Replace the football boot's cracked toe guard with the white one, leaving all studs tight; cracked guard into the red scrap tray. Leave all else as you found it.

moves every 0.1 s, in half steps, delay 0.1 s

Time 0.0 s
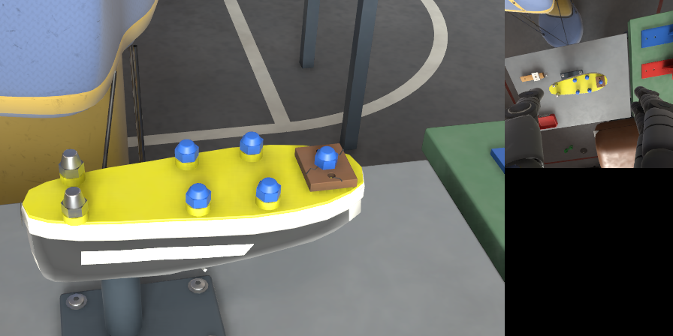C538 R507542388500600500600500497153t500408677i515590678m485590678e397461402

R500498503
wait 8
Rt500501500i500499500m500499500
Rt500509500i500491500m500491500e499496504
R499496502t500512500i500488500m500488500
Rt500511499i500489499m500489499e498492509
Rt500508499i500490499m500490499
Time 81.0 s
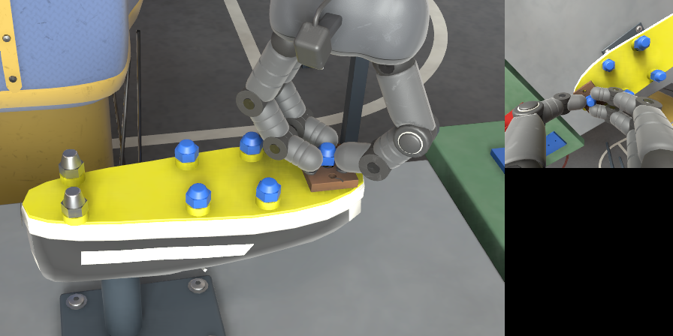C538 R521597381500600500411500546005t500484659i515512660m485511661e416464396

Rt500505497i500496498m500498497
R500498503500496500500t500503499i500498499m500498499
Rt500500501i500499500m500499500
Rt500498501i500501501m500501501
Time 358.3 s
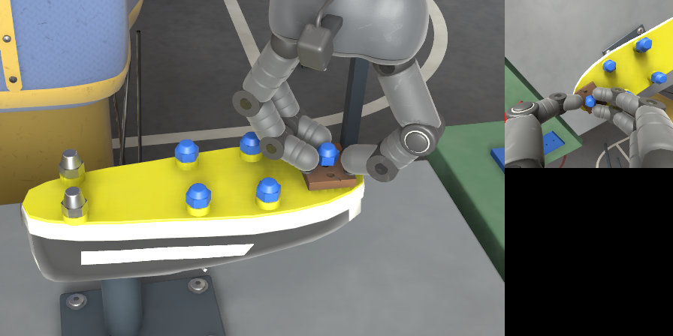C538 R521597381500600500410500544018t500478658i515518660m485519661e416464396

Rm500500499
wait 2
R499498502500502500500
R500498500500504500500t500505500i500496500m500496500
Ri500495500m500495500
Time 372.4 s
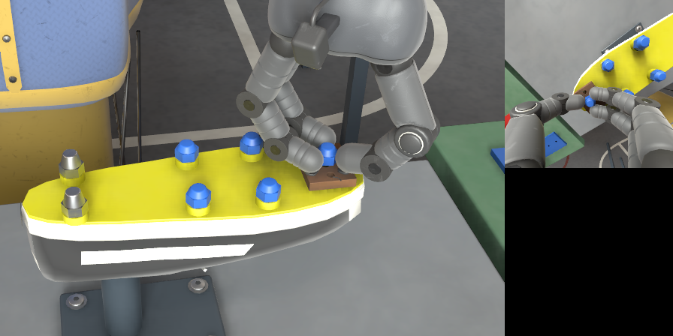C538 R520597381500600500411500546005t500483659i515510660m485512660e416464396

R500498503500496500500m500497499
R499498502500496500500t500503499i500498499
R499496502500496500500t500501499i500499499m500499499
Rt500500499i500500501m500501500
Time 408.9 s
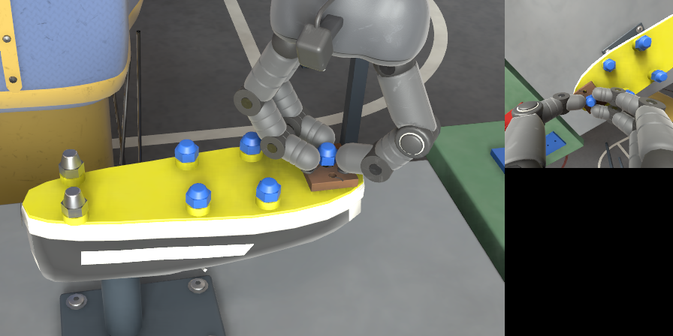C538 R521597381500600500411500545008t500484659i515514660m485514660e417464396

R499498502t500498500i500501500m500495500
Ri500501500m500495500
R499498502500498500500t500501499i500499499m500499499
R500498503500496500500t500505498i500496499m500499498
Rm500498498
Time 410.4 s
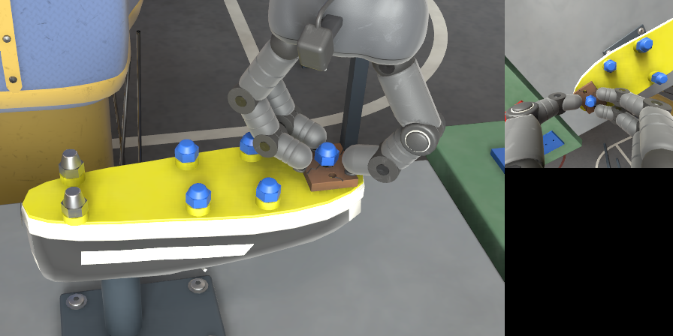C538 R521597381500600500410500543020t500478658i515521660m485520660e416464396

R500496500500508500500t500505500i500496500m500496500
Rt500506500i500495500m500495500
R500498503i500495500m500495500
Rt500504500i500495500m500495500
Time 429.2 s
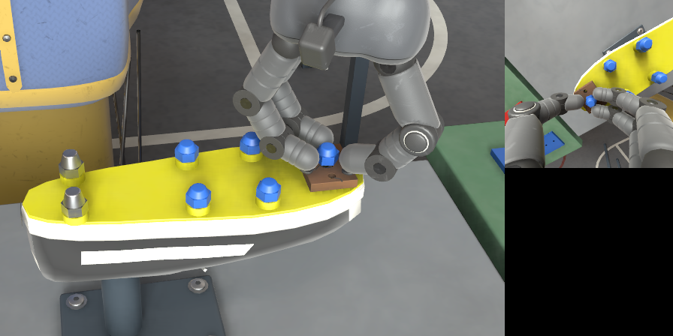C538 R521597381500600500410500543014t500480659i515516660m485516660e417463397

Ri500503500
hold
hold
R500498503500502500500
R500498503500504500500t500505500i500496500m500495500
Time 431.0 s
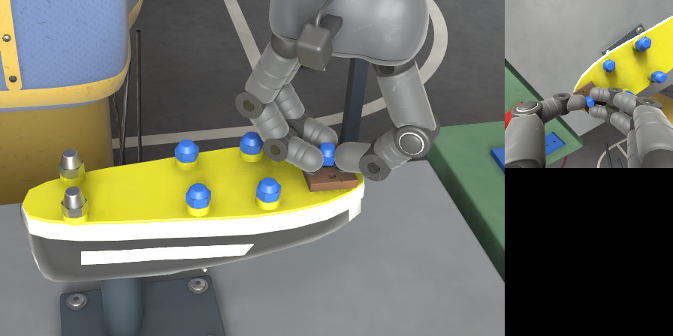C538 R521597381500600500411500545004t500485658i515511659m485511660e417463397

Rt500499500i500500499m500499500
Rt500498500i500501500m500501500
R499498502t500497499i500503499m500503499
Rt500496500i500504500m500504500
Rt500495500i500508500m500509499
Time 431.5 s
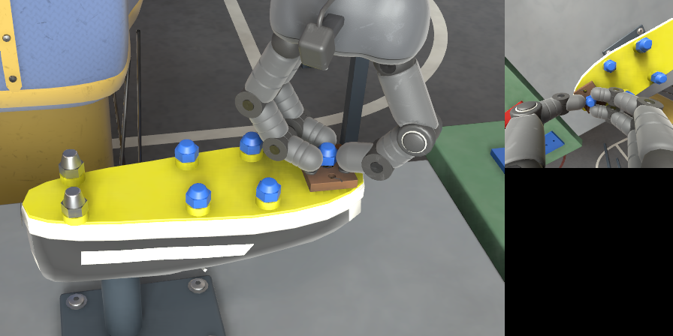C538 R521597381500600500410500543009t500482658i515513659m485513660e417463397

Rm500509500
Rm500506500
Rm500501500
Rt500500501
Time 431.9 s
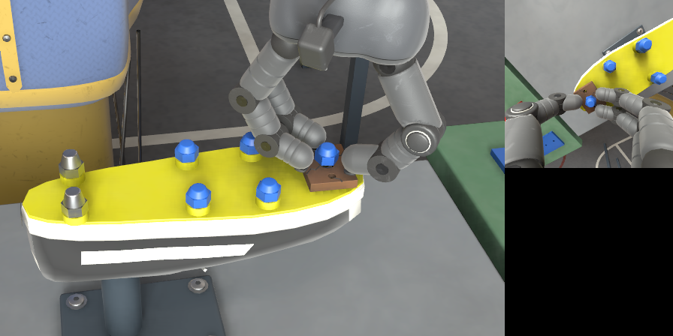C538 R521597380500600500410500543020t500478658i515520660m485521660e417463397

hold
R500498503
R500498503500504500500
Rt500505500i500495500m500495500
R500498503500504500500
Rt500505500m500495500
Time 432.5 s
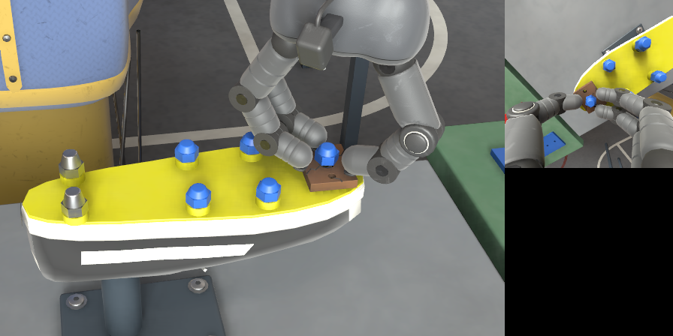C538 R521597381500600500411500545016t500480659i515518660m485519660e417464396

Rt500504500i500495500m500495500
Rt500503500i500495500m500495500
R499498502t500500499m500495500
Rt500498500i500501500m500495500
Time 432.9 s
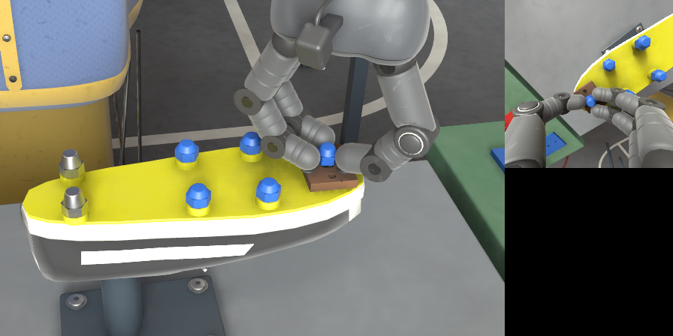C538 R521597381500600500411500546006t500484659i515513660m485512660e417464396

Ri500501500m500495500
Rt500501499i500499499m500499499
R502498501500498500500t500504498i500497499m500498498
R502498501500496500500t500505498i500495499m500497498
Ri500497499m500497498
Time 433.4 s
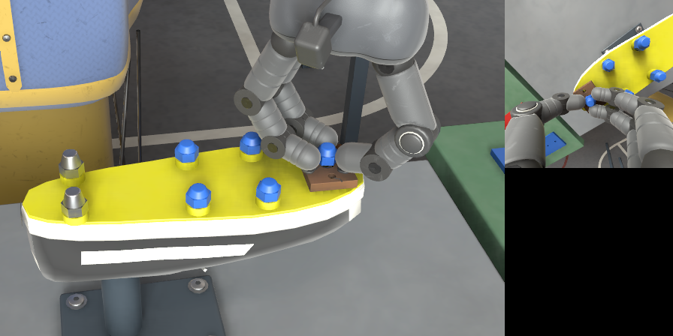C538 R521597381500600500411500545006t500484658i515513660m485511660e417464396

R499498502500496500500t500502499m500498499
Rt500500499i500500499m500499500
Rt500499500i500502500m500501500
Rt500497500i500503500m500503500
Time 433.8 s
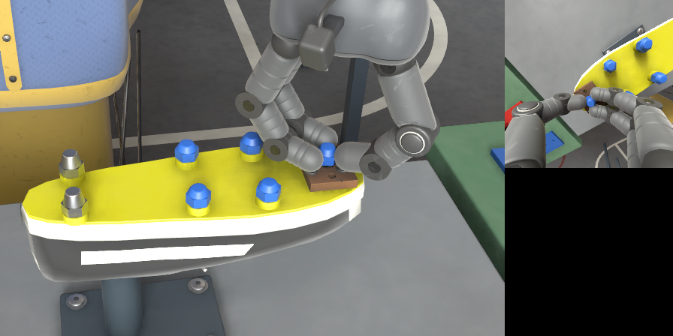C538 R521597381500600500410500543005t500484658i515512660m485511660e417463397

Rt500496500i500504500m500504500
Rt500495500i500505500m500505500
Ri500506500m500509500
hold
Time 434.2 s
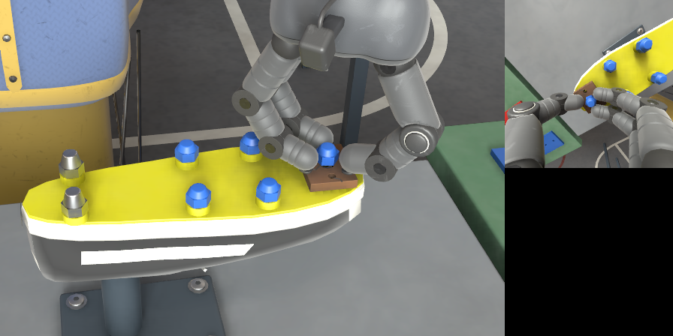C538 R521597381500600500410500543014t500480658i515517660m485516660e417463397

Rm500504500
hold
hold
R500498503500504500500m500499500
R500498503500506500500t500505501i500496501m500495500
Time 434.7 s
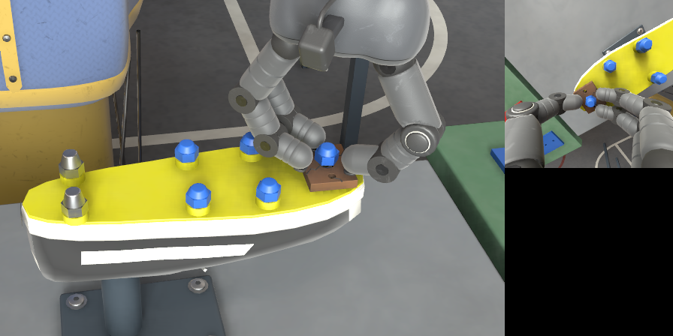C538 R521597381500600500410500544020t500478658i515520660m485521660e417464396

Rm500495500
R500498503498502499500i500495500m500495500
Rt500504500i500494500m500495500
Ri500494500m500495500
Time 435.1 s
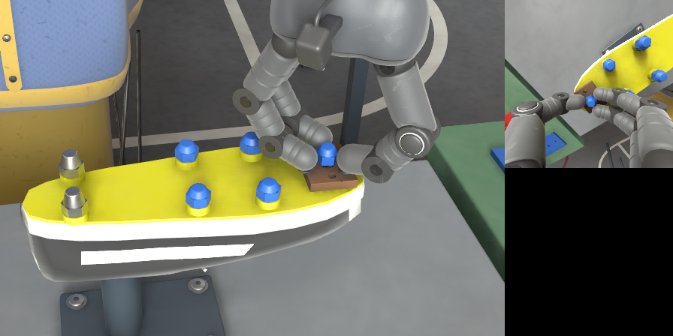C538 R521597381500600500411500546009t500484659i515515660m485515660e417464396

Rt500504500i500495500m500495500
R499498502t500498500i500500499m500495500
Rt500498499m500494499
R499498502500498500500t500502499i500498499m500499499
Rt500505498i500496499m500499499
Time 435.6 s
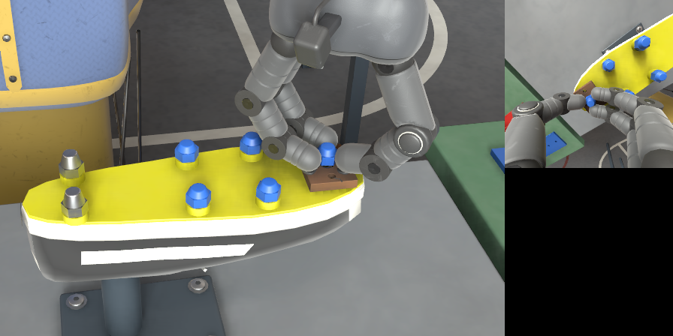C538 R521597381500600500411500546006t500483659i515513660m485511661e416464396

R502498501500496500500t500506497i500495498m500498497
Rt500503498i500497499m500498498
R499498502500498500500t500500499i500499500m500499500
R499496502500498500500t500498501i500501500m500500501
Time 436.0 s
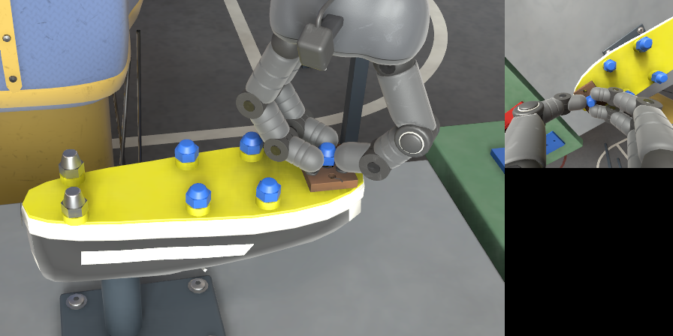C538 R521597381500600500410500544004t500485658i515511660m485511660e417463396

Rt500497500i500503500m500502500
Rt500496500i500504500m500503500
Rt500495500i500505500m500505500
Rt500495500i500507500m500510500
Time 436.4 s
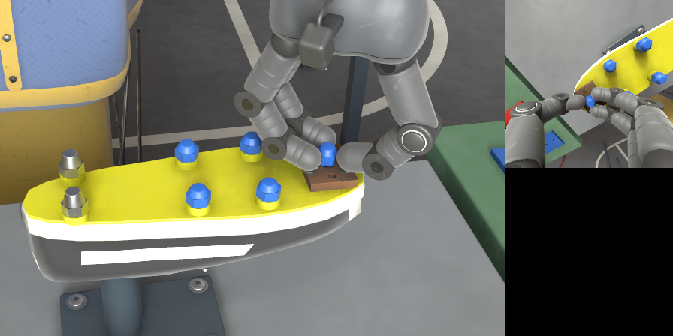C538 R521597381500600500410500543009t500482659i515514660m485513661e417463397

Rt500497500
Rt500499500m500504500
hold
hold
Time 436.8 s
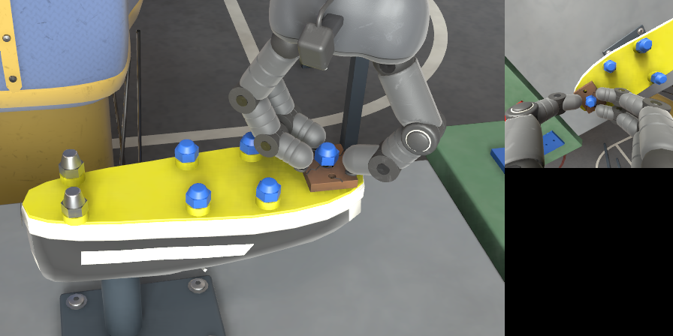C538 R521597381500600500410500543021t500478659i515521660m485521661e417463397

R500500503500504500500
R499500504500506500500t500506500i500496500m500495500
Rt500507500i500495500m500494500
R499498502500502500500i500495500
Rt500504500i500495500m500494500
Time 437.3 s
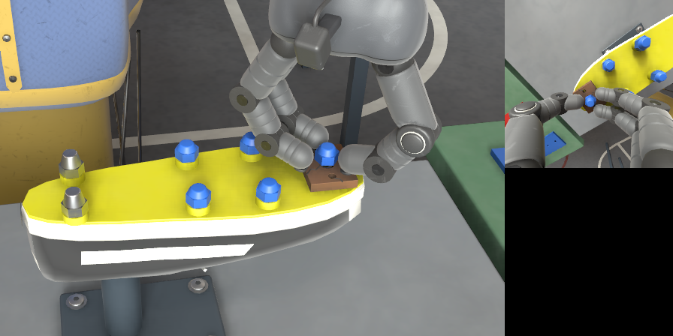C538 R520597381500600500411500546012t500483659i515517660m485517661e416464396

R500498503t500498500i500495500m500494500
Ri500495500m500494500
Ri500495500m500494499
Rt500502499i500499499m500499499
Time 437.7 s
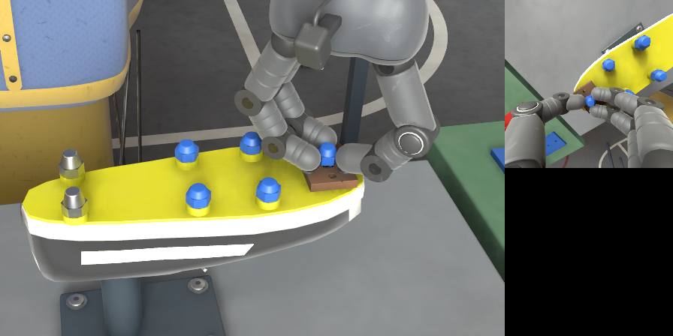C538 R521597381500600500411500546007t500483659i515513660m485511661e416464396

R502498501500498500500t500504498i500499498m500499498
R502498501500496500500t500506497i500498497m500498497
R502498501500496500500i500497498m500497498
Rt500503499i500498499
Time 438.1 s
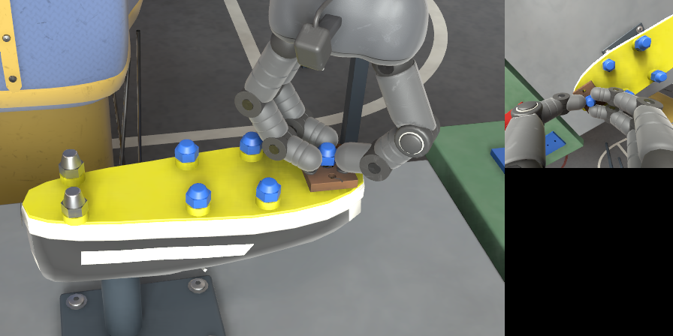C538 R521597381500600500411500545005t500484658i515512659m485511660e417464396

R499496502500498500500t500501500i500499500m500499500
Rt500498500i500501500m500501500
Rt500497500i500503500m500503500
Rt500496500i500504500m500504500
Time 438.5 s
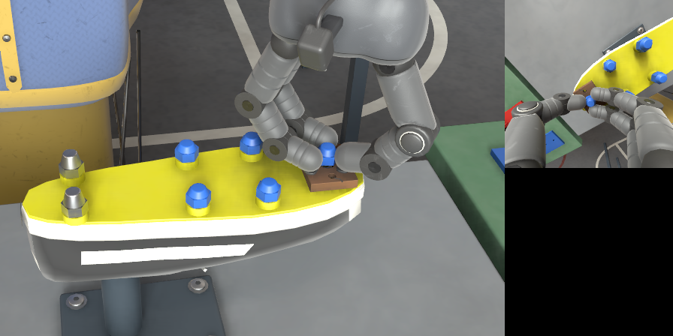C538 R521597381500600500410500543005t500484658i515512660m485511660e416464396

Rt500495500i500505500m500505500
Ri500506500m500509500
Rm500507500
Rm500504500
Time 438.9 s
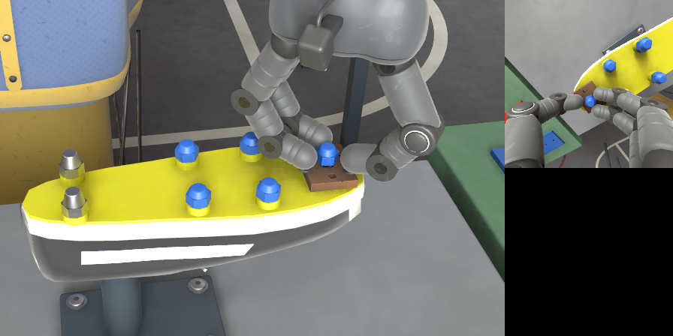C538 R521597381500600500410500543016t500479658i515517660m485517660e416464396

hold
hold
R500498503500502500500
R500498503500504500500t500505500i500496500m500496500
R499498502500504500500t500506500m500495500
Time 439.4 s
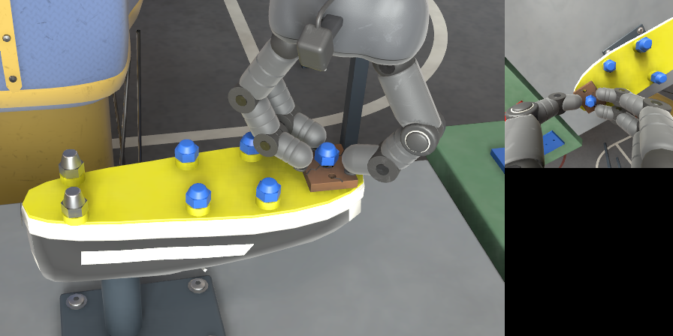C538 R521597381500600500410500544020t500478658i515520660m485521660e416464396

Ri500496500m500495500
Rt500504500i500496500m500495500
R500498503i500496500m500495500
Rt500498500i500496500m500495500
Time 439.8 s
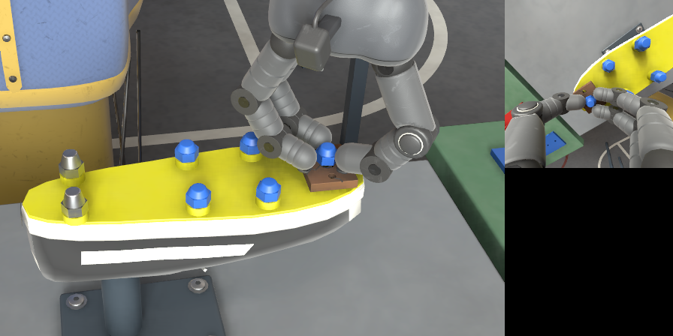C538 R520597381500600500411500545010t500484658i515516660m485515660e416464396

Rt500497500i500496500m500495500
Ri500495500m500495500
Rt500501500i500501500m500499499
Rt500503499i500500499m500499498
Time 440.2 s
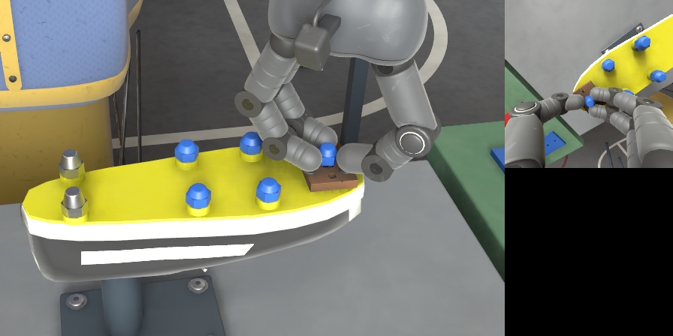C538 R520597381500600500411500545007t500482659i515512660m485511660e416464396

Rt500505498i500499499m500498498
R502498501499498502500t500505498i500497499m500496498
R500498503499496502500
R500498503500496500500t500501499i500499499m500498499
Rt500499500i500501500m500501500
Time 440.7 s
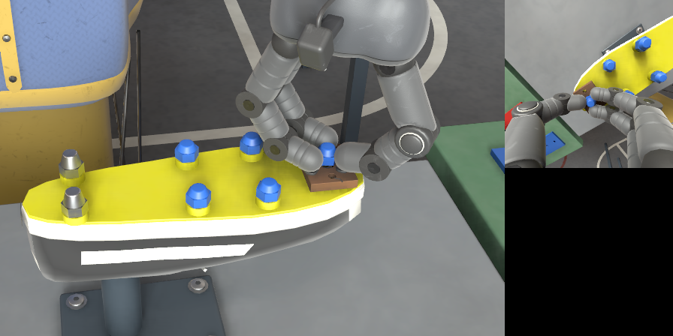C538 R521597381499600500410500544004t500485658i515511660m485511660e417464397

Rt500497500i500502500m500502500
Rt500496500i500503500m500503500
Rt500496500i500504500m500504500
Rt500495500i500508500m500509500
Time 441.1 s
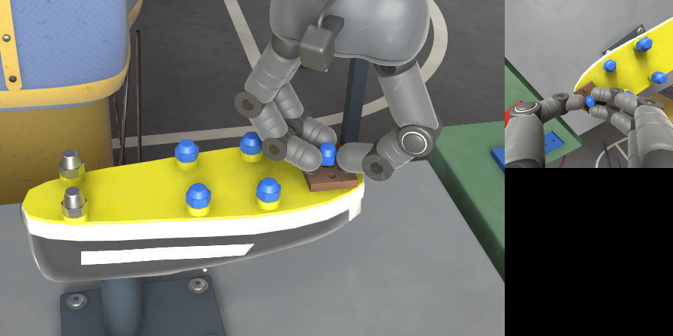C538 R521597381500600500410500543008t500482658i515513660m485512660e417464396

Rt500497500
Rm500505500
hold
hold
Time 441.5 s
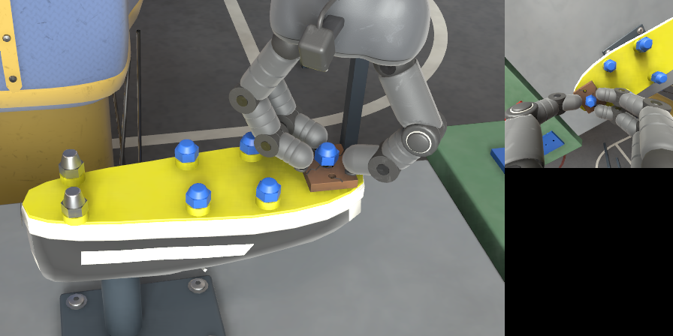C538 R521597381500600500410500543021t500478658i515521660m485521660e417464396

hold
R499496502498502499500
R499496502498504499500t500505500i500496500m500496500
R499496502500504500500m500495500
Ri500495500m500495500
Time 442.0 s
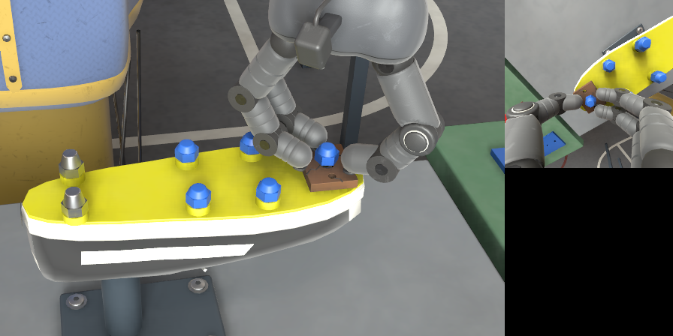C538 R520597381500600500411500545015t500481658i515518660m485518660e416464396

Rt500503500i500495500m500495500
Ri500495500m500495500
Rt500503500i500495500m500495500
Rt500503500i500495500m500495500
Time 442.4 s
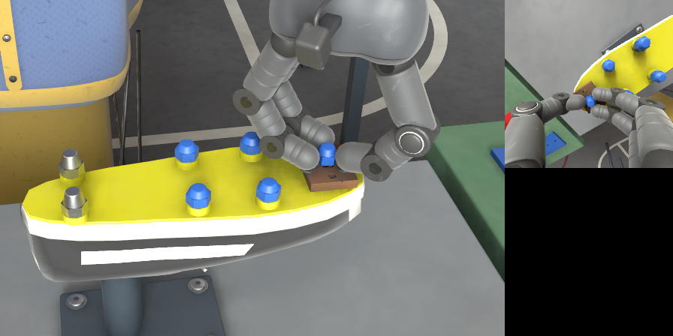C538 R521597381500600500411500546008t500483658i515513660m485513660e416464396

Rt500499500i500495500m500495499
Rt500499500i500500499m500499499
R499498502500498500500t500502499i500500499m500498498
R502498501500496500500t500505498i500499499m500497498
R502498501500496500500t500504498i500498499
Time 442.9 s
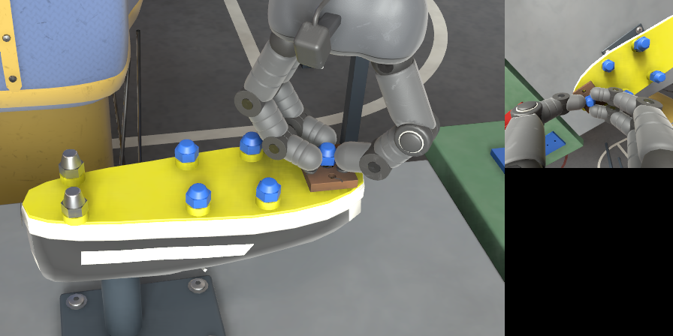C538 R520597381500600500411500545005t500484658i515511660m485511660e416464396

R499498502t500500499i500499500m500499500
R499498502t500497500i500501500m500501500
Rt500496500i500502500m500502500
Rt500495500i500504500m500504500
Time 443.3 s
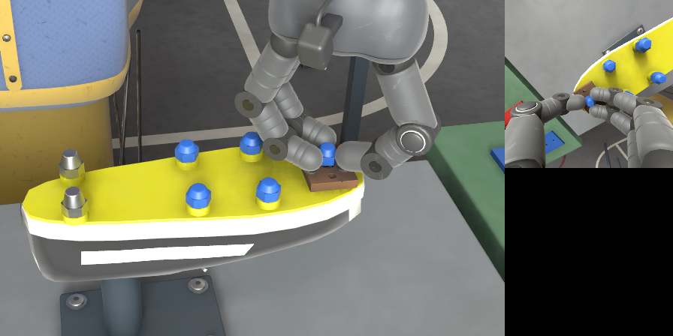C538 R521597381500600500410500543007t500483658i515512660m485512660e416464396

Rt500495500i500505500m500505500
Ri500508501m500509500
Rt500499501m500508500
Ri500504500m500504500
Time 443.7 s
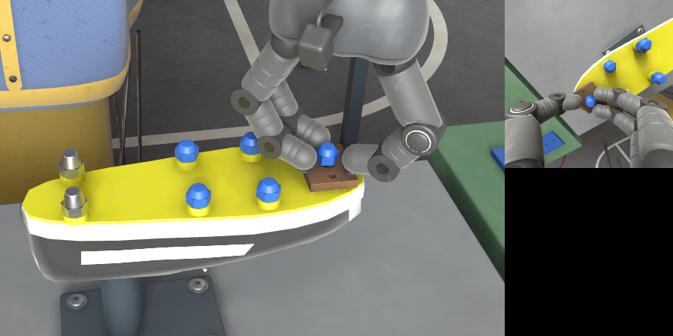C538 R521597380500600500410500543018t500478658i515518660m485519660e416464396

hold
Rm500499500
hold
R500498503500502500500
R500500503500504500500t500505500i500496500m500496500
R500500503500504500500i500495500m500495500
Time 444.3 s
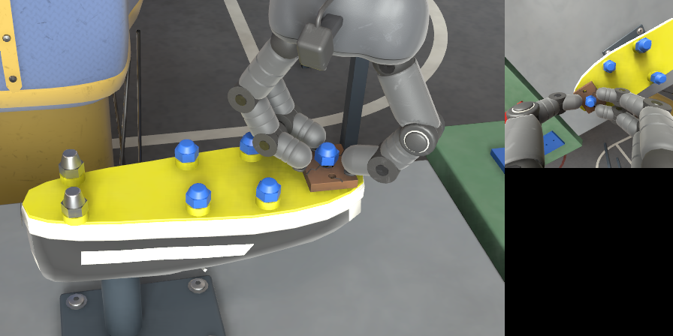C538 R521597381500600500410500544020t500478659i515521660m485521660e416464396

Rt500505500i500495500m500495500
Rt500503500i500495500m500495500
Rt500503500i500495500m500495500
Rt500503500i500495500m500495500
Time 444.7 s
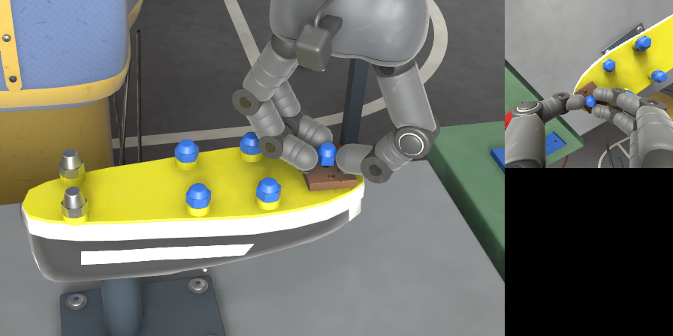C538 R521597381500600500411500546008t500484659i515514660m485515660e416464396

Rt500498500i500495500m500495500
Ri500500499m500494500
Rt500501499i500499499m500499499
R500498503500498500500t500505498i500499499m500499498
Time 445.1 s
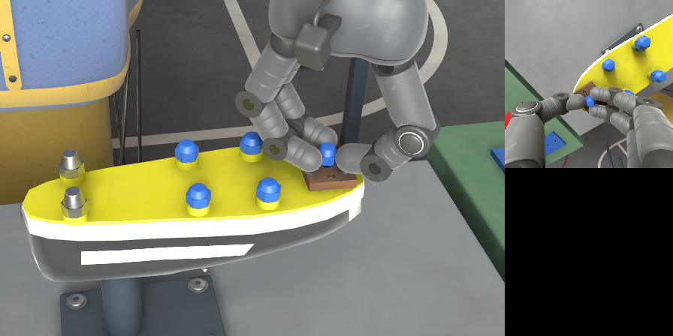C538 R520597381500600500411500546006t500483659i515512660m485510661e416464396

R502498501500496500500t500506497i500496498m500497497
Rt500503498i500497499m500497498
R499498502500498500500t500500499i500499500m500499500
Rt500497501i500501500m500501501
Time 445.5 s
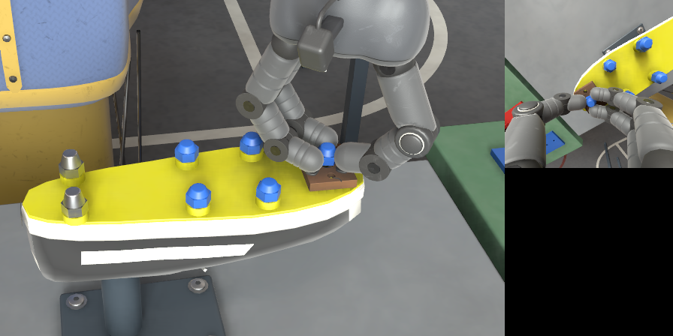C538 R521597381500600500410500544004t500485658i515511660m485511660e417464396

Rt500496501i500503500m500502501
Rt500496500i500504500m500504500
Rt500495500i500505500m500505500
Rt500495500i500507500m500510500
